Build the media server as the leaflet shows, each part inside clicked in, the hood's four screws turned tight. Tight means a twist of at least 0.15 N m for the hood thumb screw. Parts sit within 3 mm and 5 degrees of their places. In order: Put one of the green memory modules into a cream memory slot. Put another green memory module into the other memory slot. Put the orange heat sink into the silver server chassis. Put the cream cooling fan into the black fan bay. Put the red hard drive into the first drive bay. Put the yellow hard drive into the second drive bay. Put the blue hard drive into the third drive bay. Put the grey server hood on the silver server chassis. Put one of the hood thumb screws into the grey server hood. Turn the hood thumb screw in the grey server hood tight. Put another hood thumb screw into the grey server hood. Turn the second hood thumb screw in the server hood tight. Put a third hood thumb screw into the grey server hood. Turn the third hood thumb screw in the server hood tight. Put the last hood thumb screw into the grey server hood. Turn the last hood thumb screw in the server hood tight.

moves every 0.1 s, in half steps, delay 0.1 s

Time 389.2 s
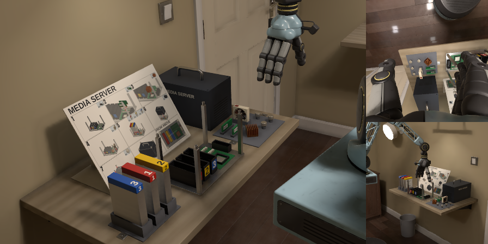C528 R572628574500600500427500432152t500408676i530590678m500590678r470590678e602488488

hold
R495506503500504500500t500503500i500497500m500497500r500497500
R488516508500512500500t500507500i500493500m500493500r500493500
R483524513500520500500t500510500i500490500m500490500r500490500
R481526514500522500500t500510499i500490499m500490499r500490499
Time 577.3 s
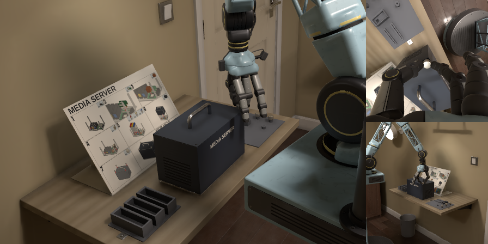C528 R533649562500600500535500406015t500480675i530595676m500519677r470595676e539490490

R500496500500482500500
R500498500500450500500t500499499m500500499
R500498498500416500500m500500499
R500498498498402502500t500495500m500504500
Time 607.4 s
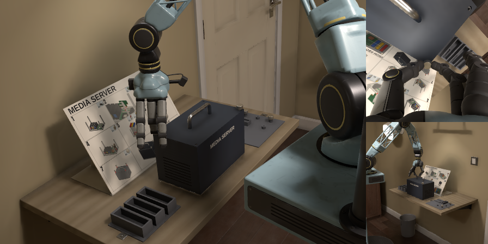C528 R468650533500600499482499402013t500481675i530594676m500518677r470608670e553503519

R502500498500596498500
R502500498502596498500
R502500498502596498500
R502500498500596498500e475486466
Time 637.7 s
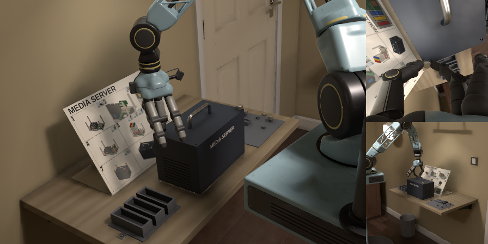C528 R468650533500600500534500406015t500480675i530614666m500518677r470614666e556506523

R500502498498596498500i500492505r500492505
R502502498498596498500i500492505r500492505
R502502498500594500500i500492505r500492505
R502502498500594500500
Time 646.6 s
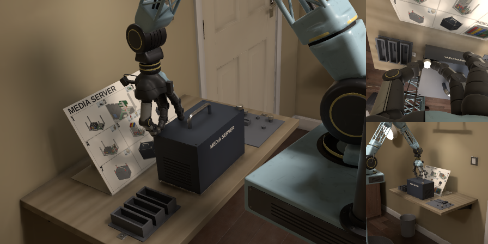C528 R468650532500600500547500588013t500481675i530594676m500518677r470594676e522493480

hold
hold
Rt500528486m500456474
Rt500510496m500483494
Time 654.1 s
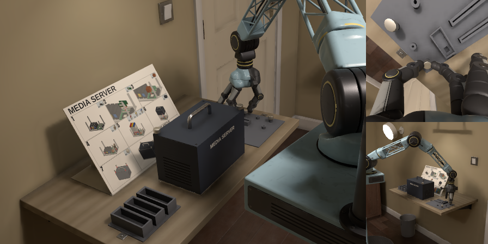C528 R548691634500600500402500480013t500481674i530609670m500518677r470610669e577544554

R500442498i500496502r500494503
R498418498500498500500r500494503
R495404495500496500500i500495503r500494503
R492398490500496500500i500496502r500494503
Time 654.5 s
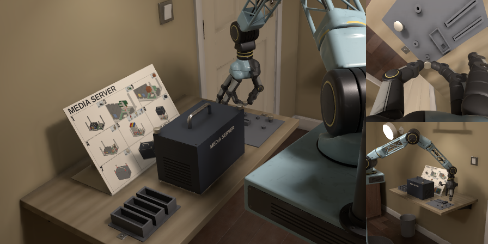C528 R548679634500600500402500479013t500481674i530603673m500518677r470602673e578536550

R487398485498492500500
R482402480498488500500
R474406470498486500500i500498501m500445460r500497501
R466410460498482500500
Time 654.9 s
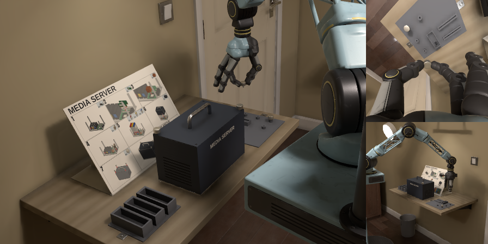C528 R545657631500600500404500473013t500481674i530599675m500518677r470597676e579523541

R456422449500476500500
R447438441500470500500
R441456432498466500500
R437472425498464500500
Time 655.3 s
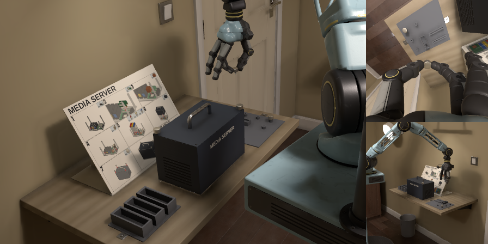C528 R536640620500600501410500457013t500481674i530598675m500518677r470594676e578510531

R435486422498464500500
R433494422498462502500
R433498422498462502500
R434500420500462500500e491482477
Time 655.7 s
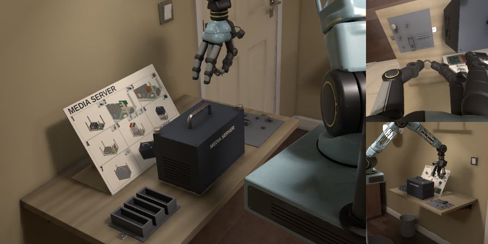C528 R522636603500600500426500433013t500481674i530598675m500518677r470594676e574503523

R435502422500462500500e488486481
R439510425498464500500
R453524445498474502500
R477536474500488502500
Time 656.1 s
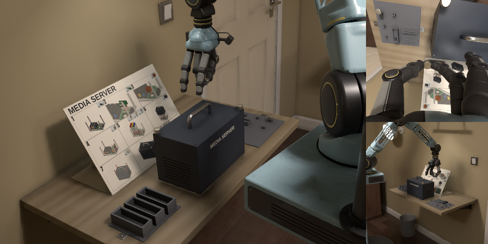C528 R508637587501600500447501415013t500481674i530598675m500518677r470594676e571500519

R495536493
R500528500
R500516500
hold
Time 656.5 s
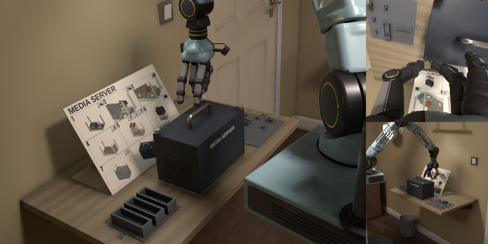C528 R504644583500600500452500412013t500481674i530598675m500518677r470594676e569502521

hold
hold
hold
R504508499
R506516499t500535481i500499500
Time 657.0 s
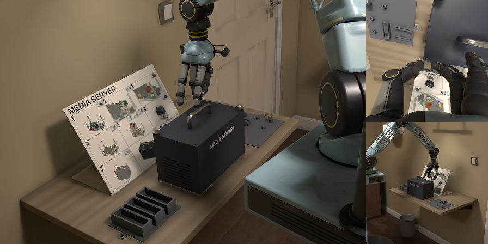C528 R504645583500600500452500412013t500481674i530598675m500518677r470594676e569502522

R504518499
R502514498
R500512498i500498501
R500512500
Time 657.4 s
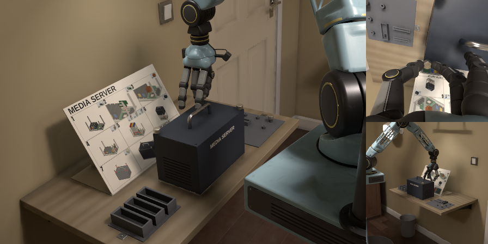C528 R505649583500600500452500412013t500481674i530597675m500518677r470594676e568504523

hold
hold
hold
R500502500500540498500
R500502500500580498500
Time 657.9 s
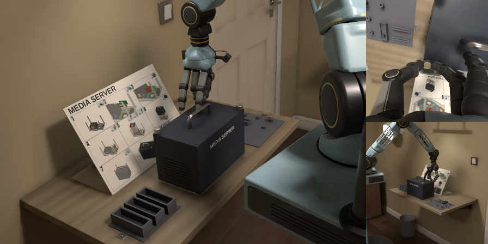C528 R505650583500600500452500412013t500481674i530595676m500518677r470594676e568504524

R500502500500596498500
R502504500500598500500
R502504500500600500500
R502504500500600498500
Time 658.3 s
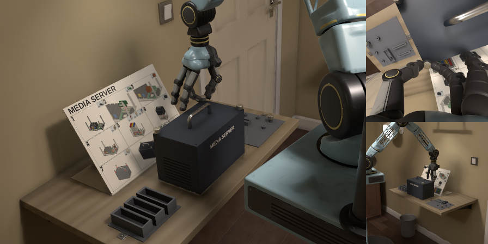C528 R505650583500600500413500451013t500481674i530595676m500518677r470594676e561502520

R502504500500598498500
R500504500500598498500
R500504500500598498500
R500504500500598498500
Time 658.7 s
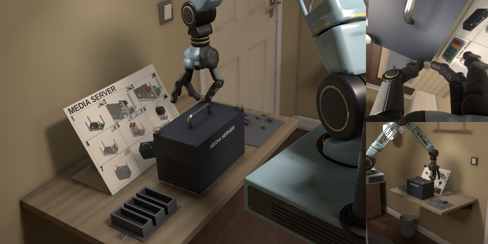C528 R505650583499600500405499532013t500481674i530595676m500518677r470594676e552500515

R500504500500598498500
R502504500498598498500
R502504500498598500500
R500504500500598500500
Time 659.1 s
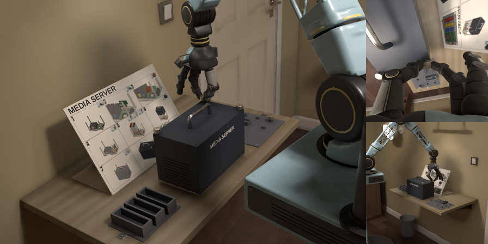C528 R505650583500600500451500587013t500481674i530595676m500518677r470594676e543500510

R500504500500598498500
R500504500498598498500
R500504500498598498500e464506486
R502504500500598500500
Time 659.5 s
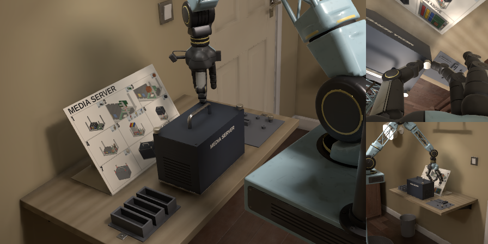C528 R505650583500600500522500597013t500481674i530595676m500518677r470594676e535500506

R502504502500598500500
R502504502500598500500
R502504502500598498500
R502504502500598498500
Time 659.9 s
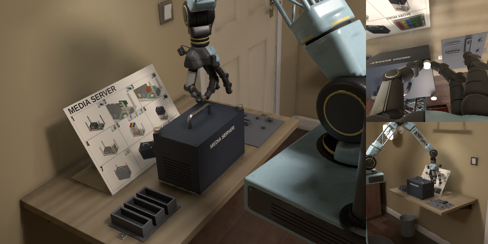C528 R505650583500600500582500557013t500480675i530595676m500517677r470594676e527501502

R502504502500600500500
R502504502500600500500
R502504502500598500500
R502504502500598500500
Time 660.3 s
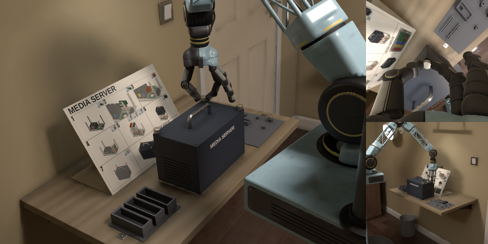C528 R505650583500600500599500487013t500480675i530595676m500517677r470594676e518504498

R502504502500596500500
R502502502500568500500
R502500502500530500500
R503498503
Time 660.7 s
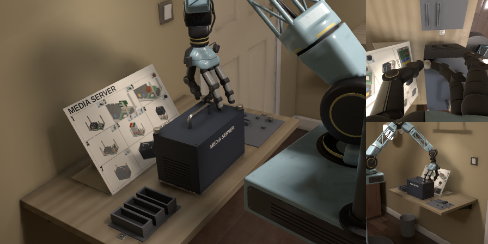C528 R505650583500600500571500430014t500481675i530595676m500518677r470594676e510508494

R503496503
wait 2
R502496502t500525488m500461478
R500494500500498500500t500506498m500490497
R500494500500492500500t500499500m500499500
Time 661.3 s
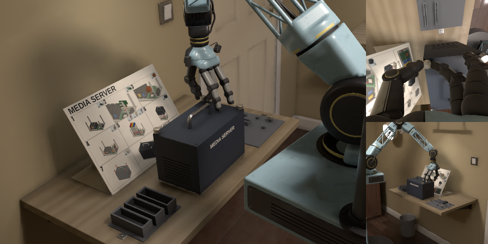C528 R505650583500600500569500428014t500480675i530595676m500518677r470594676e510508494

R500494500502482500500m500500499
R500494500502454500500t500500499m500500499
R500496500500422500500t500500499m500500499
R502498500500406500500t500497500m500502500
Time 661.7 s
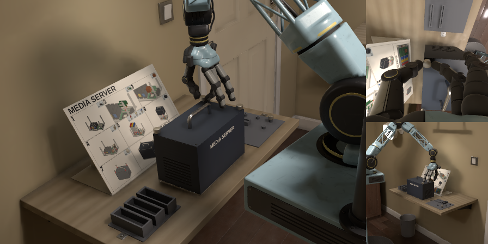C528 R505649583500600500585500448019t500478675i530595676m500520677r470594676e512506494

R500500500500402500500t500494500i500512493m500505500r500513494
R500500498498402502500t500492501i500517491m500506501r500517491
R500500498498402502500t500495501i500523485r500520487
R502500500500402502500t500498501i500517488r500518487
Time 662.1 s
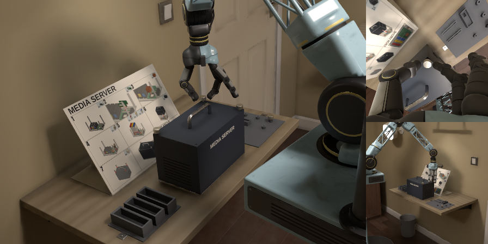C528 R505649583500600500598500520029t500472675i530608670m500525678r470607670e521503498

R500500498500402500500i500512490r500514490
R500500498500402500500i500508494
R500500500500402502500r500504497
R502498500500402502500
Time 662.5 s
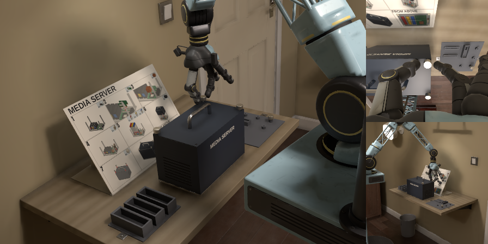C528 R505649582500600500558500582032t500471676i530624658m500527678r470623659e529500502

R502498500500402502500
R500500500500402500500
R502500500500402500500
R502500500500402500500
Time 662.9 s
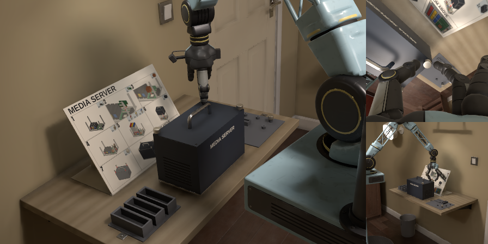C528 R505649582500600500486500599032t500471676i530624657m500527678r470624657e538499507

R500500500500402502500
R500500500498402502500
R502500500498402500500
R500500502500402500500
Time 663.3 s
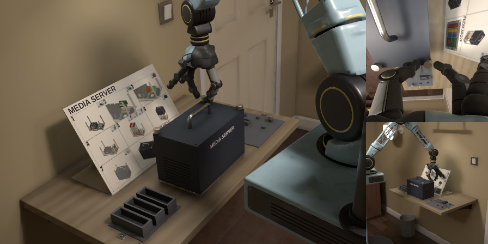C528 R505649583500600500422500563032t500471676i530624657m500527678r470624657e547499511

R500500500500402502500
R500500500500404502500
R500500500500404500500
R500500500500402500500
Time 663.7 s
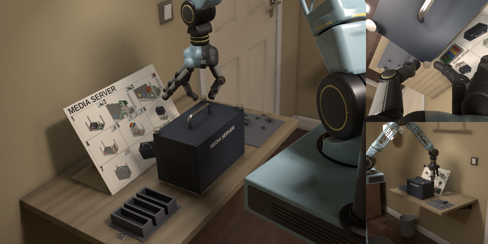C528 R505649583500600500400500493032t500471676i530624657m500527678r470624657e555500516

R500500502500402502500
R500500502500402502500
R500500500500402500500
R498500500500424500500
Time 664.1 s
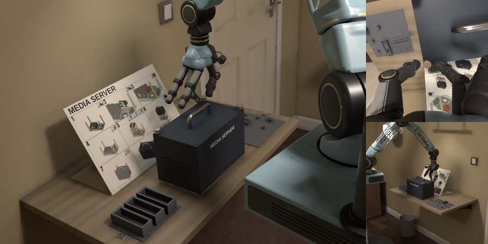C528 R505649583500600500432500427032t500471676i530624657m500527678r470624657e563502520

R500500500500464500500
R500506500
R500514500
R500514500
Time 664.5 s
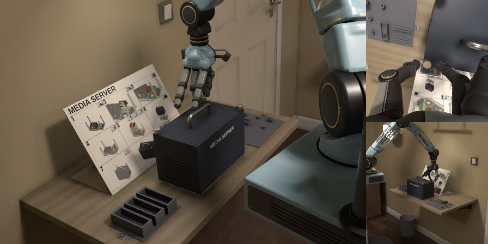C528 R505650583500600500453500412032t500471676i530624657m500527678r470624657e567504523

hold
hold
R500498500500500500500t500504500m500498501
R502490502502498500500t500505500m500497501
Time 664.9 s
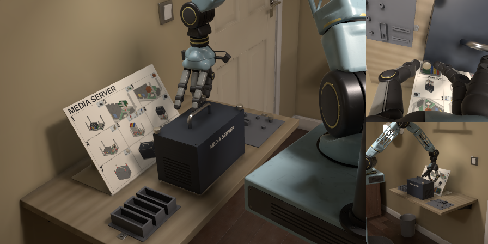C528 R505650583500600499453499412031t500471676i530624657m500526677r470624657e567504524

R502492502502500500500t500505500m500496500
Rt500505500m500495500
R500500500t500505500m500495500
Rt500505500m500495500
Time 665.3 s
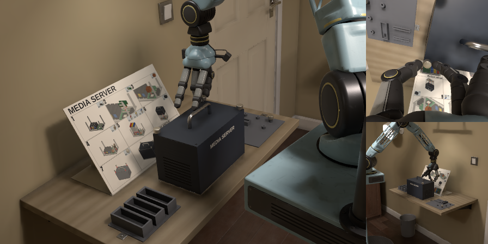C528 R505649583500600500453500412021t500477676i530624657m500522678r470624657e567504523

R500498498500502500500t500505500m500499500
R500500500500508500500t500503499m500494498
R500502500500524500500t500509496i500497503m500486494r500497503
R500502498500544500500t500514494i500493506m500477490r500493506
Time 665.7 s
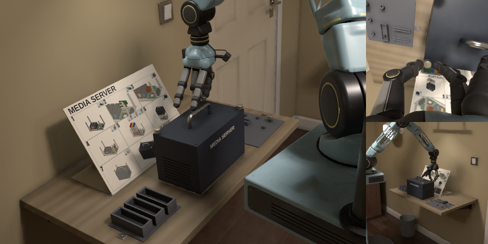C528 R505649583500600500449500414018t500480676i530624657m500521678r470624657e567503522

R500500498500568500500t500514494i500491507m500476490r500493506
R500500498498586500500t500514494i500490508r500492506
R500500498498594498500i500493505r500492506
R500500498500596498500i500496502r500492506
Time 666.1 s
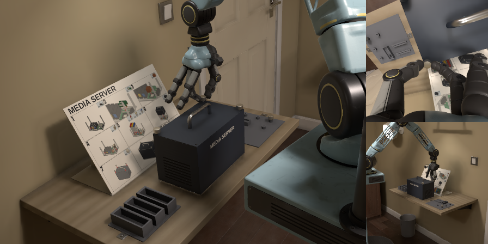C528 R505649583500600500411500454015t500480675i530612668m500519678r470616664e561502520

R500500498500596500500r500492505
R500500498500596500500r500492505e471494483
R500500498500596498500
R500500498500594498500i500504497r500493504
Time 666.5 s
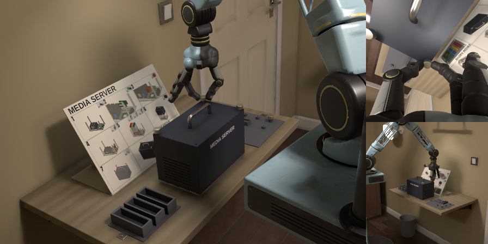C528 R506649583500600500403500525015t500480675i530603673m500519678r470606671e554500515

R500502498500594500500
R500502498500596500500
R500504498500596498500r500496502
R500504498500596498500
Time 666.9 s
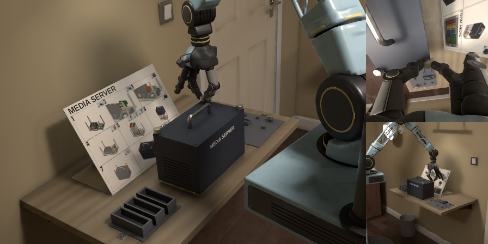C528 R506649583500600500444500583015t500481675i530602674m500519678r470601674e546499511

R500504498500596500500
R500504498500596500500r500498501
R500504498498594500500
R500504500498594500500
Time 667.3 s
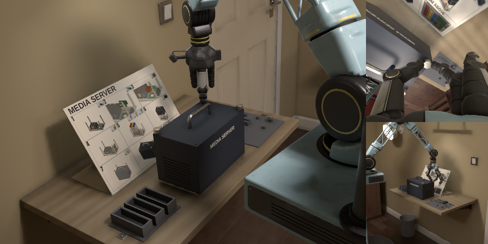C528 R505649582500600500514500599015t500481675i530602674m500519678r470598675e537499506

R500504500500596498500
R500504500500596498500
R500504500500596500500
R500504500500596500500
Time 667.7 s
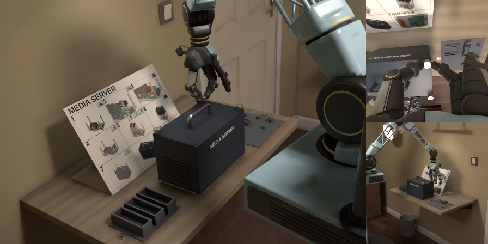C528 R505649583500600500577500564015t500480675i530601674m500519677r470597676e529501502

R500504500500596498500
R500504500498596498500
R500502500500596500500
R500504500500594500500
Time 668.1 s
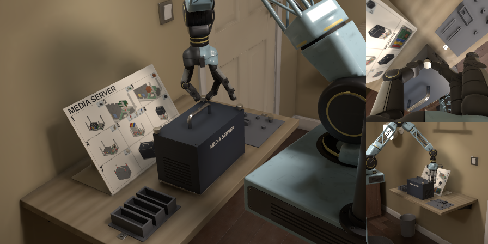C528 R505649583500600500600500505015t500480675i530601674m500519677r470597676e520503498

R502504500500594500500
R502504502500596498500
R502502500500570498500
R502502500500530500500
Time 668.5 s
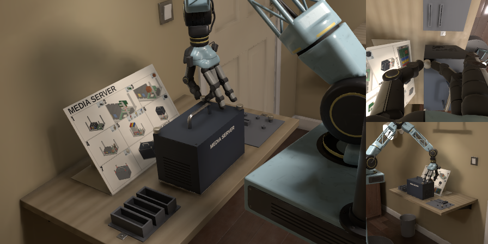C528 R505649583500600500574500433015t500480675i530601674m500519677r470597676e510507494

hold
R502502500500500500500
hold
Ri500506497m500479492r500499500
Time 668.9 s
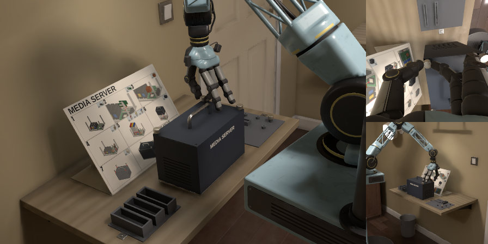C528 R505649583500600500569500427015t500480675i530601674m500519677r470597676e509508493

R502500500t500507498i500503498m500490497
R500496500500498500500t500499500i500499500m500499500r500501500
R500494500500494500500i500496502m500501500r500501500
R500494500500490500500i500495503
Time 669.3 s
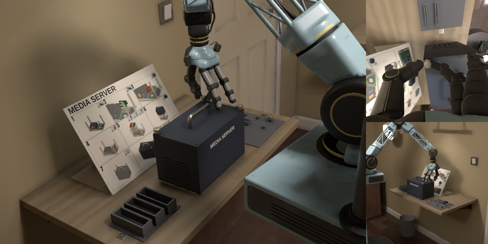C528 R505649583500600500570500428018t500479676i530603673m500520678r470598676e509508493

R500496500500466500500t500500499i500497502m500500499
R500500498500432500500t500498500i500500501m500501500r500503498
R502500498500410500500t500494500i500507496m500505500r500507496
R502498500500404500500t500492500i500513492m500506500r500515491
